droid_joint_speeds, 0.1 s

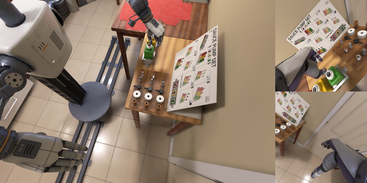R joints 17 112 13 114 106 -74 28, 431 -396 1194, 0 0 -100, 100 0 0, 96, tips 15 -12 123, 21 106 124, 4 106 125, -13 107 122, -28 104 102. L joints 85 52 -75 104 67 -71 38, 602 206 1014, 2 0 -100, -96 27 -2, 15, tips 15 -26 125, 15 -68 126, 6 -44 74, -10 -41 66, -21 -39 59. Torso joints 655. Base. Camera 656 -356 1626, -12 38 -92, 97 23 -3

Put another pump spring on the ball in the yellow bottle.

[0.09, -0.12, -0.13, 0.13, -0.15, 0.02, 0.07, 0.00, 0.000, 0.000, 0.000, 0.000, 0.000, 0.000, 0.000, 0.000, 0.000, 0.000, 0.000, 0.000, 0.000, 0.000, 0.000, -0.19, -0.50, -0.17, -0.14, -0.44, 0.08, 0.41, 0.84, 0.000, 0.000, 0.000, 0.000, 0.000, 0.000, 0.000, 0.000, 0.000, 0.000, 0.000, 0.000, 0.000, 0.000, 0.000, 0.057, 0.000, 0.000, 0.00]
